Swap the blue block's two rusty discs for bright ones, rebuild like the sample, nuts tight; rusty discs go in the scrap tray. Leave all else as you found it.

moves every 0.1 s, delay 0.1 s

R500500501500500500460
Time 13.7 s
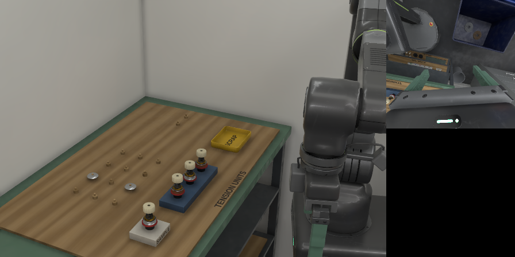C527 R553634422500600500487500401110e592551503

R499500504500503500460
R496499507500507500460
R491499516500512500460
R485500527500517500462
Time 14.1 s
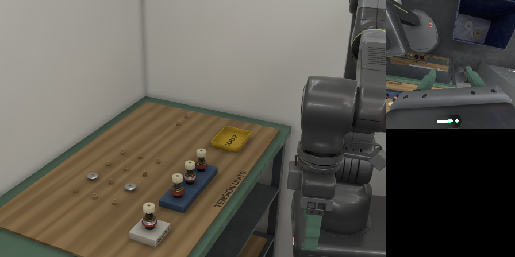C527 R551634425500600500476500403070e592551505

R481499535500521500500
R480499537500523500500
R480499536500523500500
R480500536500524500500
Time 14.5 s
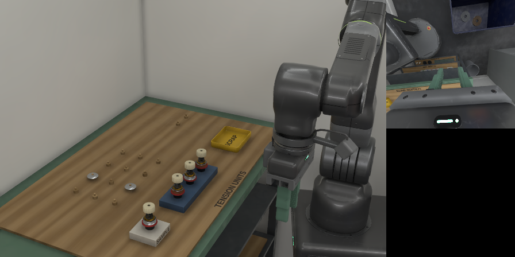C527 R544634439500600500449500414036e593550512

R479500537500524500500
R479499537500524501500
R480499537500525501500
R480500537501526500500
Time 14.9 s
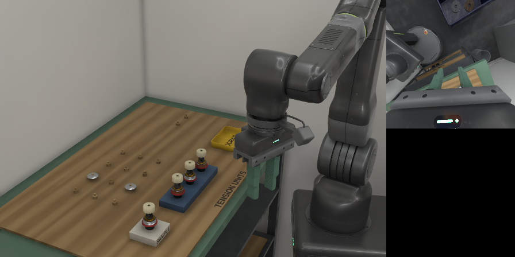C527 R534634454500600499421499438036e594549519

R479500537501526500500
R479500536500526500500
R480499536500526500500
R480499537501527500500
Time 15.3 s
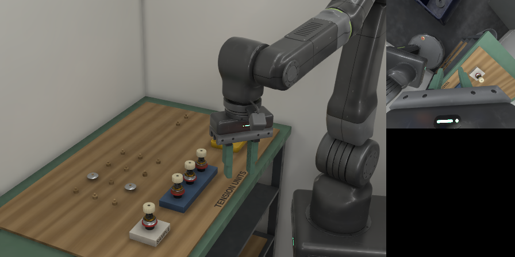C527 R525634470500600499403500474036e596549523

R480500537501527501500
R480500536500527501500
R480500536500527500500
R479501536501527500500
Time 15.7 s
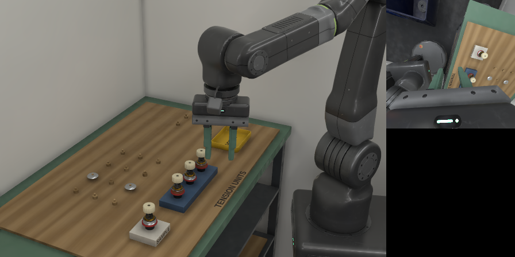C527 R515634488500600499402500521036e597549524

R479507536501527500500
R479516536500527500500
R479524536500526500500
R480530536501526501500
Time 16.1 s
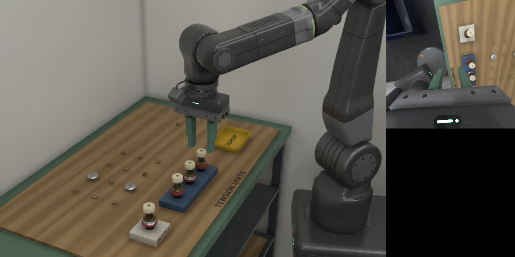C527 R507639502500600499416501555036e593549523

R480534536501526501500
R480534536501526500500
R482533532501524500500
R486532525500522500500
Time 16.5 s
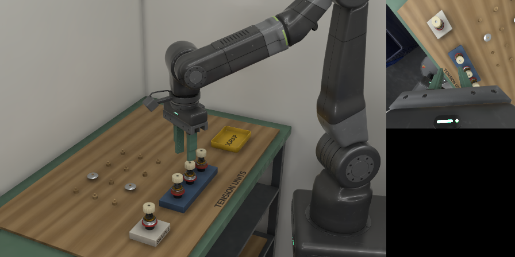C527 R497656520500600500448500585036e578551521

R492525515500516501500
R497515506501509501500
R500506501
R501502500500501500500
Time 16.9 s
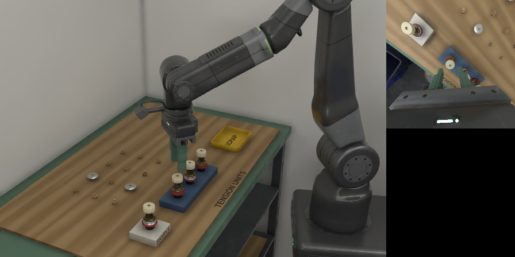C527 R495663524500600500463500593036e571552520

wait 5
R501499500
hold
R501499500
hold
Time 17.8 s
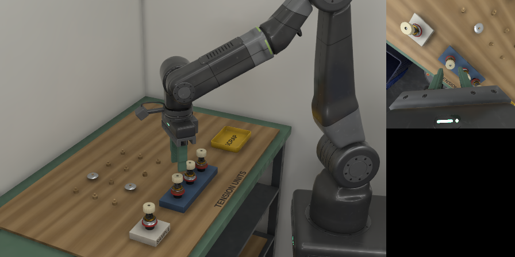C527 R495663524500600500463500593036e572552521

hold
R499504499
R498510498
R498516498
R499519499
R501517500
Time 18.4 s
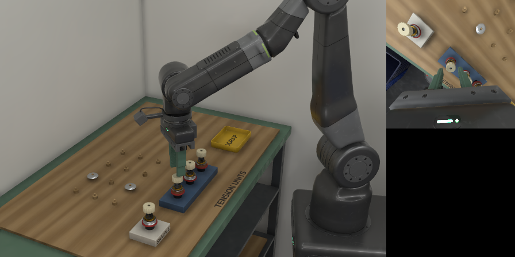C527 R494667523500600500463500593036e568553520

R501512501
R501506501
R501502500
hold
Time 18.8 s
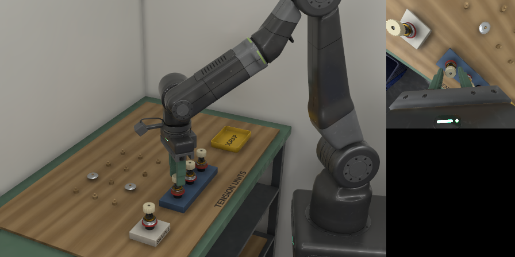C527 R494673523500600500463500593036e565554519

R500499500500500500477
hold
hold
hold
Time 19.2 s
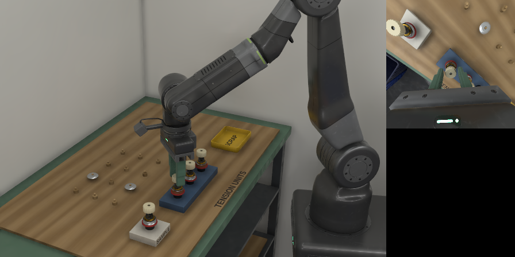C527 R494673523500600500463500593026e564554519

hold
hold
R501500500500496500500
R502500500500492500500
R502500500500487500500
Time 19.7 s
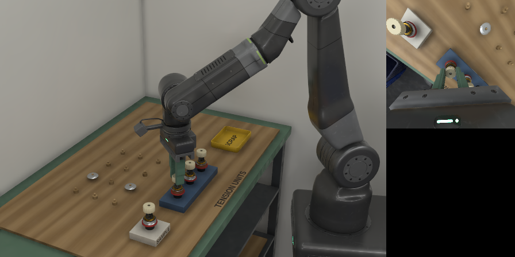C527 R494673523500600500459500591025e564554519

R502500500500481501500
R502500500500472501500
R502500500500464500500
R502499500500455500500
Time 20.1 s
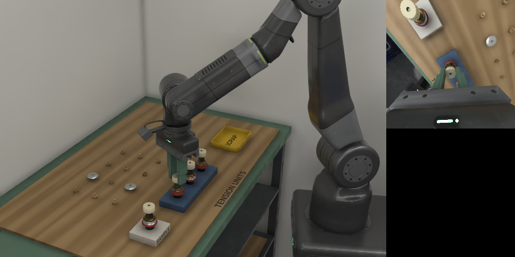C527 R494673523499600500426500567025e565554519

R501499501500448500500
R501499501500445500500
R501499501500445500500
R501499501500444501500
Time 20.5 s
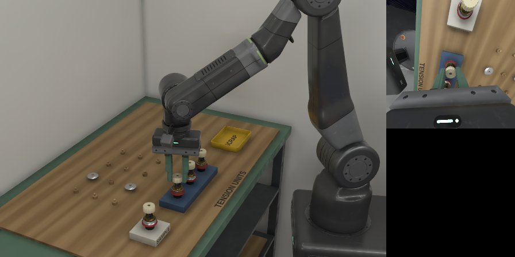C527 R494673523500600500400500502025e565554519

R501499501500444501500
R501499501500444501500
R501499500500444501500
R501499500500445501500
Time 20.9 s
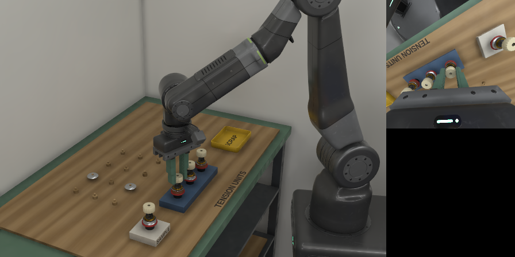C527 R494673523500600500440500420025e565554519

R500499500500445501500
R500499500500444501500
R500499500500444501500
R500499500500444501500
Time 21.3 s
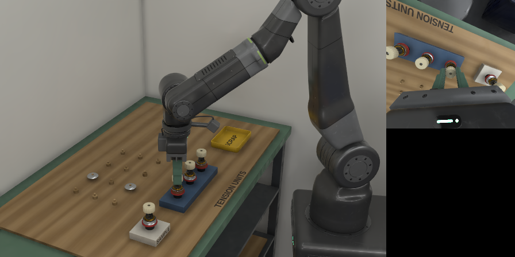C527 R494673523500600500510500400025e565554519

R500499500500444501500
R500499500500444500500
R500499500500445500500
R501499500499445500500
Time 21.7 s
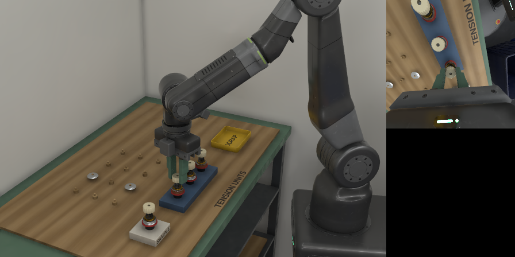C527 R494673523500600500587500450025e565554519

R501499499499444500500
R501499499500444500500
R501499499500444500500
R501499499500444500500
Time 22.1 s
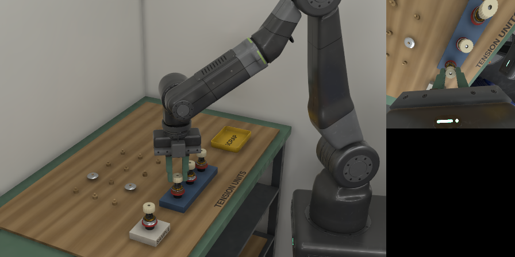C527 R494673523500600500598500522025e565554519

R501499499500445500500
R501499499499445500500
R501499500499445500500
R502499500500452500500
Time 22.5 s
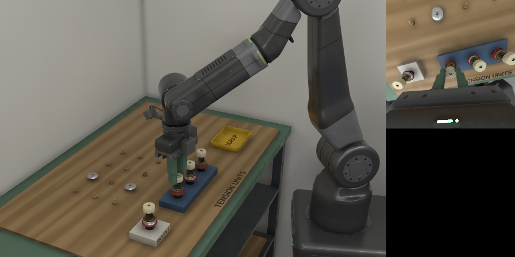C527 R494673523500600500548500588025e565554519

R502499500500462500500
R502499500500478500500
hold
R502499500499499500500
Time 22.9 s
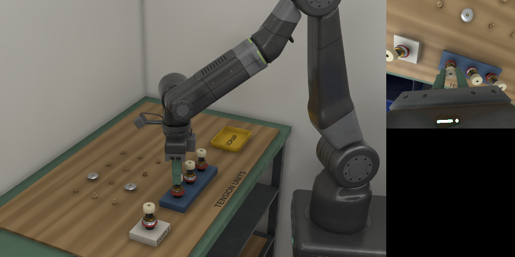C527 R494673523500600500504500600025e565554519

hold
hold
R502499500500512500510
R502499500500525500507
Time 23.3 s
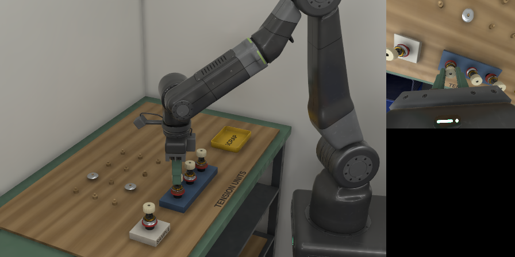C527 R494673523500600500505500600025e565554519

R502499500499540500500
R502499500500553500500
R501499500500559500500
R501500500500560500500
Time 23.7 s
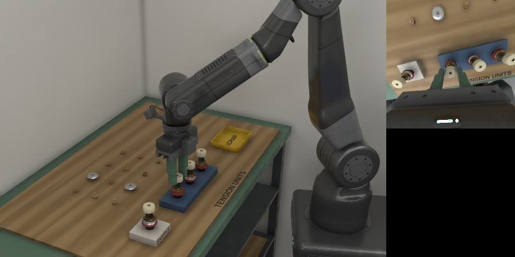C527 R494673523500600500565500576032e565554519

R501500500500559500500
R501500500500559500500
R500500500500559500500
R500500500500559500500
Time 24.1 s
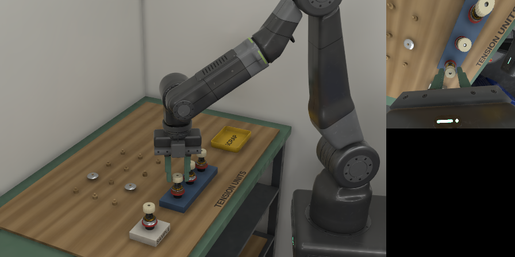C527 R494673523500600500599500485032e565554519

R501499500500559500500
R501499501500559500500
R501499501499558500500
R501500500499558500500
